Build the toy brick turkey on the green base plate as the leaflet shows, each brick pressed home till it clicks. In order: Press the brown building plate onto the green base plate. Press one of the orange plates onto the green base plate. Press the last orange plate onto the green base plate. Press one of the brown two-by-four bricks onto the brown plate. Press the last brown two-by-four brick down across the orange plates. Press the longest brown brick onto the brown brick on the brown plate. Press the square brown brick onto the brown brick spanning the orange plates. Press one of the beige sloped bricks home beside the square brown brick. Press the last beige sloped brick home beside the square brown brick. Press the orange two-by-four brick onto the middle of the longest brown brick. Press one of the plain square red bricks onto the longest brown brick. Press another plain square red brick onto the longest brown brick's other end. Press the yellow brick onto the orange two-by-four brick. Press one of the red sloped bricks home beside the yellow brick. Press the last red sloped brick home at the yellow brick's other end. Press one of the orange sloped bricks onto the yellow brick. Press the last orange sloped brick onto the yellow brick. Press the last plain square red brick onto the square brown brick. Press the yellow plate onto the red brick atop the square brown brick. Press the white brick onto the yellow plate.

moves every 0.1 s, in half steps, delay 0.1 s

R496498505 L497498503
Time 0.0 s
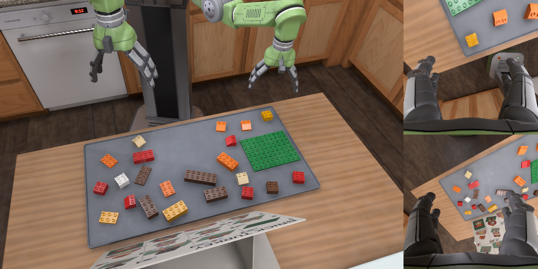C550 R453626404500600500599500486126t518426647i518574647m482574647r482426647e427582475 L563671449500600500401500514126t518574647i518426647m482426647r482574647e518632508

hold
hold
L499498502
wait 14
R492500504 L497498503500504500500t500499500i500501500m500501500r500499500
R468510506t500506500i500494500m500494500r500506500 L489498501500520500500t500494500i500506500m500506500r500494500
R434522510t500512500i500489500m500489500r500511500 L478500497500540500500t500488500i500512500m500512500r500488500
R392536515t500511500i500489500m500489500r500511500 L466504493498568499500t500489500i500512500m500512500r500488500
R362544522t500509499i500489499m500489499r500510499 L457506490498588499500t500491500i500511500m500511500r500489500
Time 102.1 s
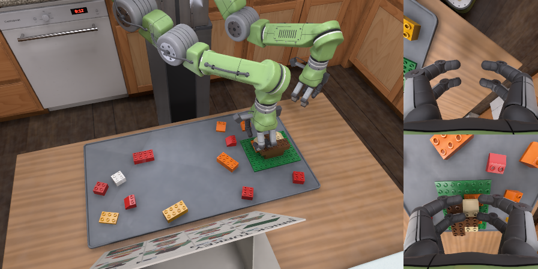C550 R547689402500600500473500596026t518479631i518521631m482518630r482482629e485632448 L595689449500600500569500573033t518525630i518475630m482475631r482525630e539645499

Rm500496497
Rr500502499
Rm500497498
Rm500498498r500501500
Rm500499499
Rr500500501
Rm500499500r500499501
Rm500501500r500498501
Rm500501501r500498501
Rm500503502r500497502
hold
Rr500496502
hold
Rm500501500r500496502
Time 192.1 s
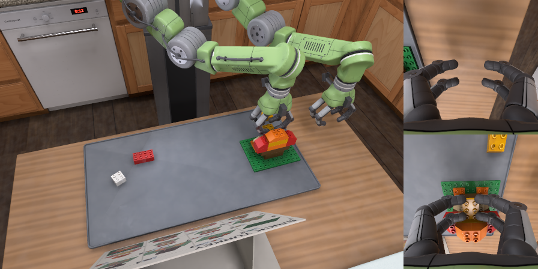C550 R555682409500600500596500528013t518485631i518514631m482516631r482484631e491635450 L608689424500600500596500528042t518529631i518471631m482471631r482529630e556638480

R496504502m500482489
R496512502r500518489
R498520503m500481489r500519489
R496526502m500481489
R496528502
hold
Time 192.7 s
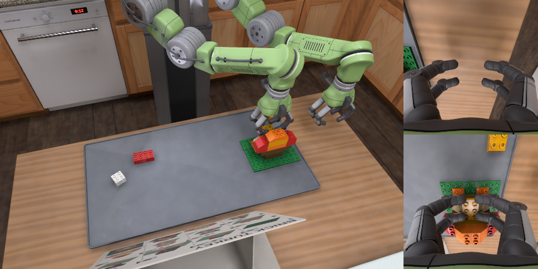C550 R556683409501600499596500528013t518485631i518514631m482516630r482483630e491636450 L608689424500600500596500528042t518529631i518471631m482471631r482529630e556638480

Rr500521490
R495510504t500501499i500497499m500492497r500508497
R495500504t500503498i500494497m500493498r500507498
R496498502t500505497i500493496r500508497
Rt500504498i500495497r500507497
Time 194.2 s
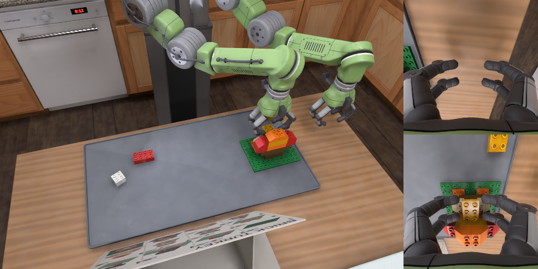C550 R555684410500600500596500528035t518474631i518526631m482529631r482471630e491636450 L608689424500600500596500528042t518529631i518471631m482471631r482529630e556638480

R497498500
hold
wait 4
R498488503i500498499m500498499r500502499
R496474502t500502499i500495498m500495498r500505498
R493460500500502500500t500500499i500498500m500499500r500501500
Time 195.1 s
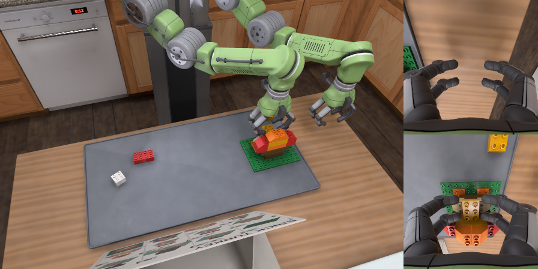C550 R555683410500600500596500528036t518474631i518526631m482526630r482474630e491636450 L608689424500600500596500528042t518529631i518471631m482471631r482529630e556638480

R482454497500504500500t500501500i500501501
R449460488500514500500
R414470477500524500500t500500501
R388486469502532501500
R377496466502536501500
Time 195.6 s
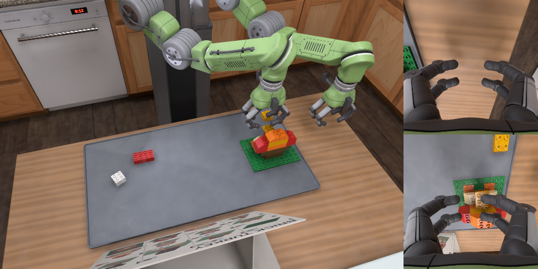C550 R546674407501600500598500519033t518475631i518525631m482525630r482475630e486637449 L608689424500600500596500528042t518529631i518471631m482471631r482529630e556638480

R374508467500538503500
R374516467500538503500
R377524466500536503500
R377528466500536503500
R377530466500536503500
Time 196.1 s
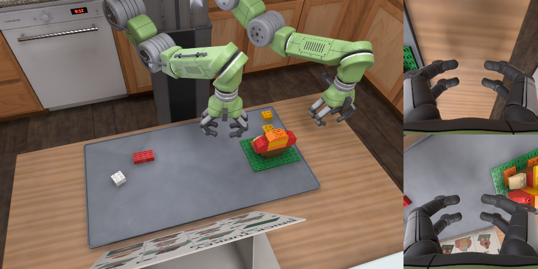C550 R516676398501600500599499487034t518475631i518525631m482525630r482475630e467642452 L608689424500600500596500528042t518529631i518471631m482471631r482529630e556638480

R376530465502536501500
R376530465502536501500
R377530466499536502500
R379530468499536502500
R379528468499536502500
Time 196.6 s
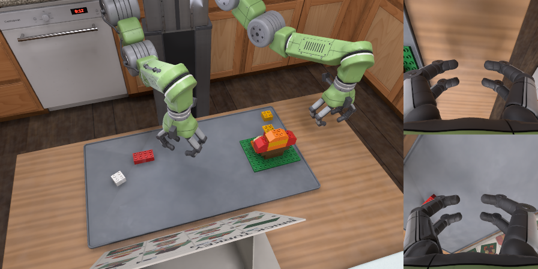C550 R485683389501600500590499457034t518475631i518525631m482525630r482475630e453648454 L608689424500600500596500528042t518529631i518471631m482471631r482529630e556638480

R379528468500536503500
R379528468500536503500
R386526468499534502500
R396524471499532502500
R420518479499524502500
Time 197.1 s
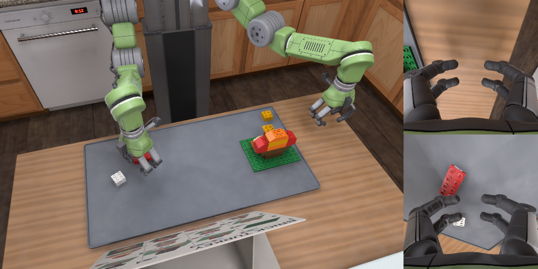C550 R455691381501600501572500431034t518475631i518525631m482525630r482475630e443653453 L608689424500600500596500528042t518529631i518471631m482471631r482529630e556638480

R447512487499516502500
R474504495
hold
R499498502
hold
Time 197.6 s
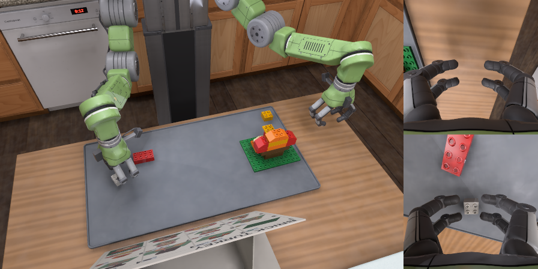C550 R442694377500600500563500422034t518475631i518525631m482525630r482475630e440654451 L608689424500600500596500528042t518529631i518471631m482471631r482529630e556638480

hold
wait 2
R502500501
hold
hold
R500498503
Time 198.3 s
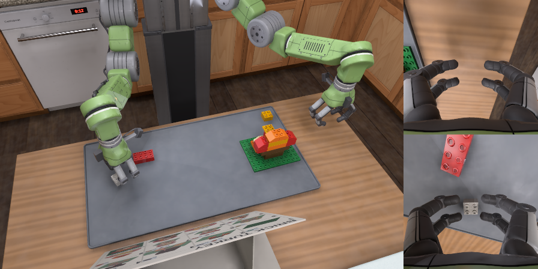C550 R443694377500600500563500423034t518475631i518525631m482525630r482475630e440654451 L608689424500600500596500528042t518529631i518471631m482471631r482529630e556638480

hold
R500506503
R499518502
R498522503500502500500
R498516503
R499508502
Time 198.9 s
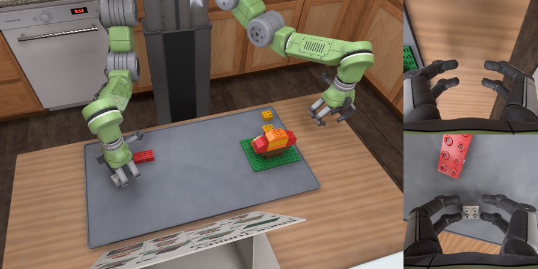C550 R443697377500600500563500422034t518475631i518525631m482525630r482475630e440655451 L608689424500600500596500528042t518529631i518471631m482471631r482529630e556638480

hold
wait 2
R500500503t500506500i500495500m500495501r500505501
R500502503m500495501
Ri500495500m500495500r500505500
Rt500500499i500497498m500497498r500503498
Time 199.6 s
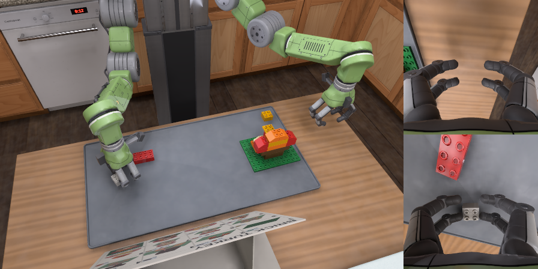C550 R443698377500600500563500422026t518479631i518522631m482522631r482478631e440655452 L608689424500600500596500528042t518529631i518471631m482471631r482529630e556638480

Rt500501498i500496497m500495497r500505497
Rt500502498i500495497m500494497r500506497
Ri500496499
R499498502i500497499m500493497r500507497
R499492502t500502500i500497500m500492497r500508497
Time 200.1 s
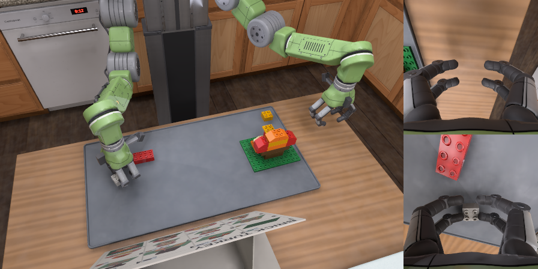C550 R443698377500600500563500422018t518482629i518516628m482520630r482479630e440655452 L608689424500600500596500528042t518529631i518471631m482471631r482529630e556638480

R499482502i500497499m500491496r500509496
R500466503500498500500t500502499i500497499r500510496
R511452506500496500500t500498502i500505503m500498501r500502501
R542450514500486500500i500506503m500498500r500503500
R576454526500478500500m500497500r500503500
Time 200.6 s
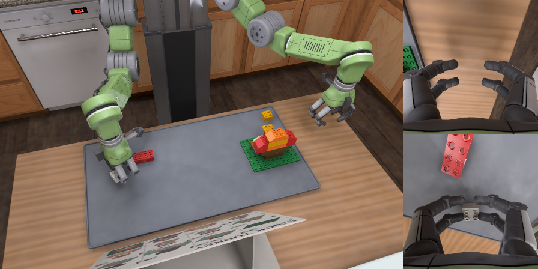C550 R444692378500600500564500423013t518484629i518513628m482521631r482479631e440653451 L608689424500600500596500528042t518529631i518471631m482471631r482529630e556638480

R603462533500470500500
R618468537501464498500r500503499
R624474539503462500500r500504499
R622474541501462498500m500496499
R622474541501462498500m500496498
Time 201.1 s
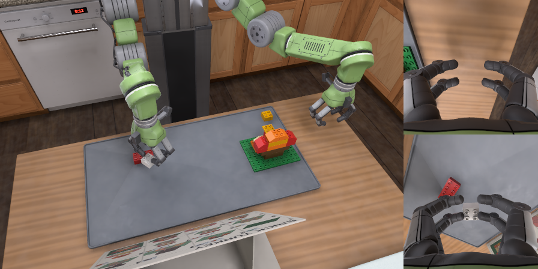C550 R470683385499600500582501442021t518481631i518518630m482521632r482480632e448648454 L608689424500600500596500529042t518529631i518471631m482471631r482529630e556638480

R621474540501462498500r500504498
R622474541501462498500m500495498r500505498
R624472539500462497500m500495498
R624472539500462497500m500495497r500505497
R621472540501464498500m500494497
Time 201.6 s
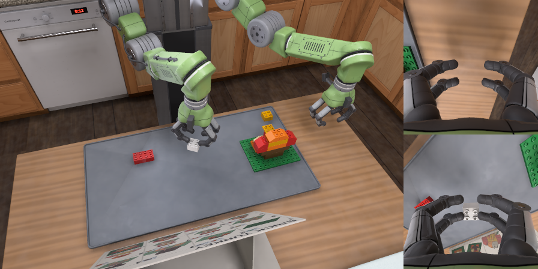C550 R501676395499600500596501473021t518481631i518518630m482520632r482480632e460641454 L608689424500600500596500528042t518529631i518471631m482471631r482529630e556638480

R621472540501464498500r500506497
R622472538500462497500r500506497
R624478539500462497500
R621486540500462497500m500493497r500507497
R609500535500466497500r500507496
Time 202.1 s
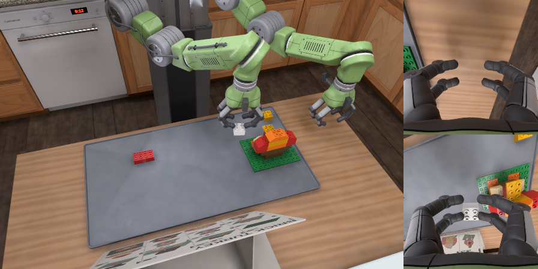C550 R533670405499600500600501506021t518481631i518518630m482520631r482480631e478634451 L608689424500600500596500528042t518529631i518471631m482471631r482529630e556638480

R592514531500472497500m500493496
R563524520500480497500m500492496r500508496
R536526512501488496500
R512518504
hold
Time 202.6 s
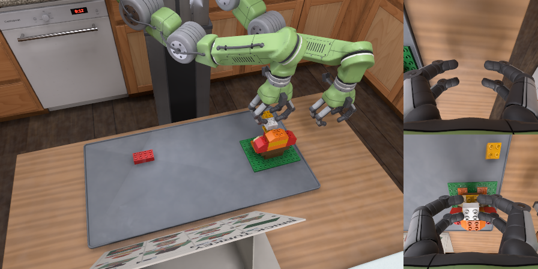C550 R555674412499600500596501528021t518481631i518518630m482521631r482480631e491632451 L608689424500600500596500529042t518529631i518471631m482471631r482529630e556638480

R497500500498500499500m500491496r500509496
R497498500
hold
R497498500m500490495
R499504494r500510495
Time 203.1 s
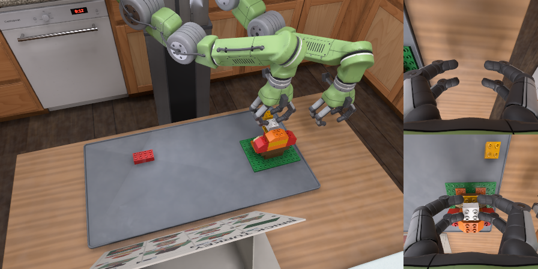C550 R555675412499600500596501528021t518481631i518518630m482521631r482480631e491632451 L608689424500600500596500528042t518529631i518471631m482471631r482529630e556638480

R500508487
R499510489m500489495
R499510494
R498510499r500511495
R497508500m500489494
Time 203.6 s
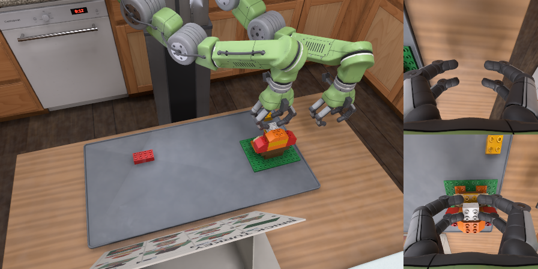C550 R556677409499600500596500528021t518481631i518518630m482520631r482480631e492632450 L608689424500600500596500528042t518529631i518471631m482471631r482529630e556638480

Rm500488494r500512495
hold
hold
R496514502
R496522502m500487494r500513495
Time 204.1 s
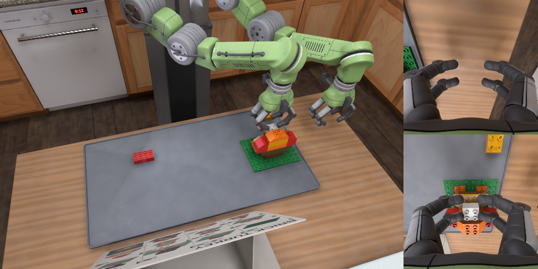C550 R556678409500600500596500528021t518481631i518518630m482520631r482479631e492632450 L608689424500600500596500528042t518529631i518471631m482471631r482529630e556638480

R496528502
R496528502r500514495
R496526502
Rm500486496r500515496
R496512502r500516497
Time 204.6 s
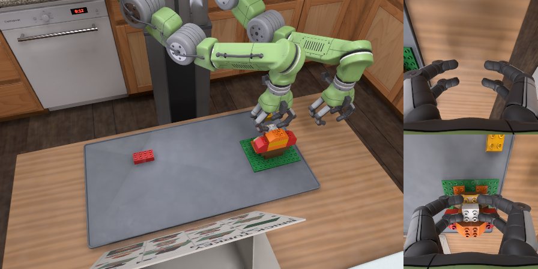C550 R556680409501600498596500528021t518481631i518518630m482520629r482478629e492633450 L608689425500600500596500528042t518529631i518471631m482471631r482529630e556638480

R495502504m500486497
R496502502
R496504502r500517496
Rm500486495r500517495
hold
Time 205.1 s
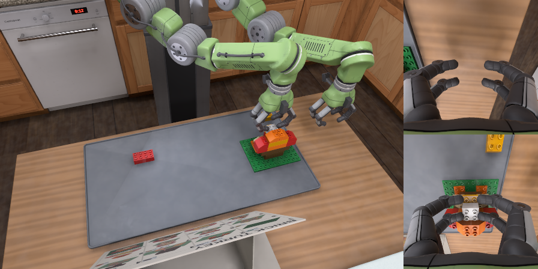C550 R556679409500600499596500528021t518481631i518518630m482520631r482479631e492633450 L608689424500600500596500528042t518529631i518471631m482471631r482529630e556638480

Rt500497500i500503501m500488495r500514495
R496506502t500491500i500509500m500494495r500508495
Rt500488501i500512500m500499496r500503496
Rm500501496r500501496
R498502503m500502497r500498497
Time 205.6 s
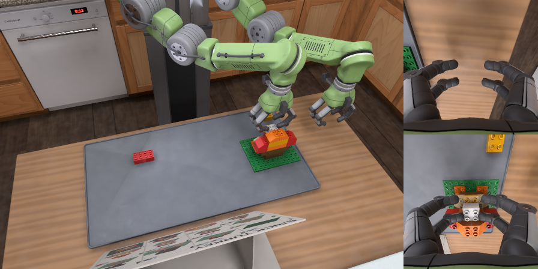C550 R556679409500600499596500528040t518472631i518527631m482521629r482480629e492633450 L608689424500600500596500528042t518529631i518471631m482471631r482529630e556638480

Rt500499500m500504499r500497499
Rt500500499m500506501r500495500
Rm500507503r500493502
Rr500493503
Rm500504502
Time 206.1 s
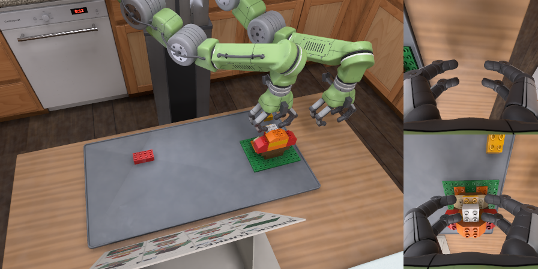C550 R556680409500600500596500528045t518469631i518531631m482528629r482474629e492633450 L608689424500600500596500528042t518529631i518471631m482471631r482529630e556638480

Rm500502501r500497501
hold
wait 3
R495498504
hold
hold
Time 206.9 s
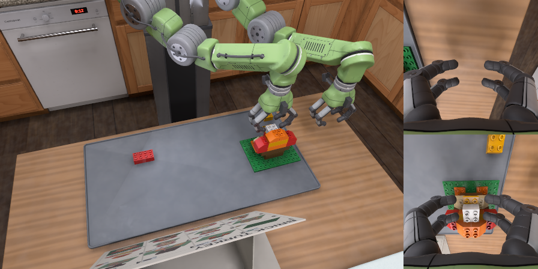C550 R555680410500600500596500528045t518469631i518531631m482530631r482470630e491633450 L608689424500600500596500528042t518529631i518471631m482471631r482529630e556638480

hold
R497486500t500501500i500499500
R494474501
R482468501
R463474502
R432484501
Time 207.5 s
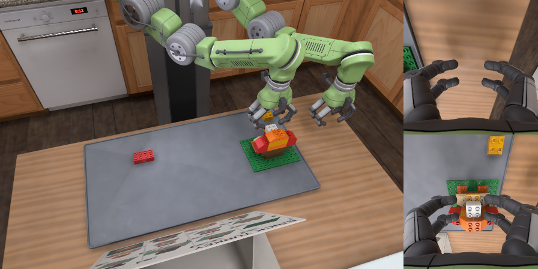C550 R553675409500600500596500528044t518470631i518530631m482530631r482470630e491632450 L608689424500600500596500528042t518529631i518471631m482471631r482529630e556638480

R404494500
R387500499
R384502500
R389504500
R400504502
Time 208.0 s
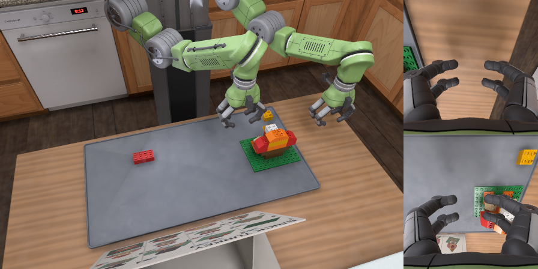C550 R529674409501600500596499528044t518470631i518530631m482530631r482470630e474639454 L608689424500600500596500528042t518529631i518471631m482471631r482529630e556638480

R424502500
R447502500
R472500501
hold
hold
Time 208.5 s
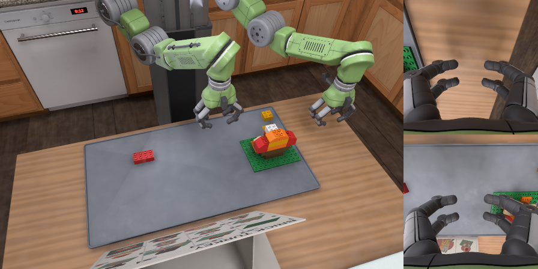C550 R514674409500600500596500528044t518470631i518530631m482530631r482470630e463640459 L608689424500600500596500528042t518529631i518471631m482471631r482529630e556638480

hold
R497500500
hold
hold
hold
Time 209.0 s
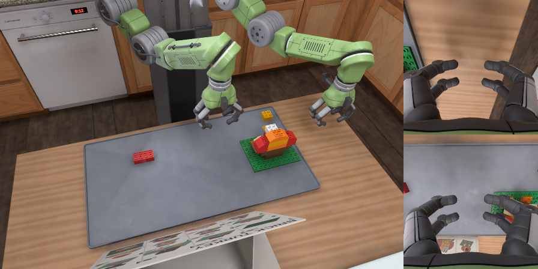C550 R514675409500600500596500528044t518470631i518530631m482530631r482470630e463640459 L608689424500600500596500528042t518529631i518471631m482471631r482529630e556638480

hold
hold
hold
hold
hold
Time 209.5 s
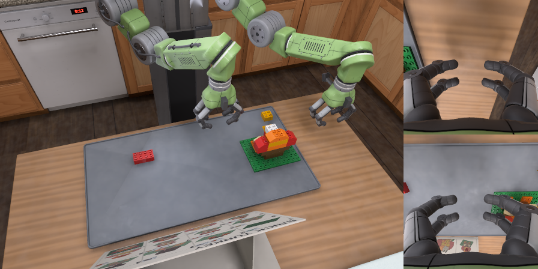C550 R514675409499600500596500528044t518470631i518530631m482530631r482470630e463640459 L608689424500600500596500528042t518529631i518471631m482471631r482529630e556638480

done
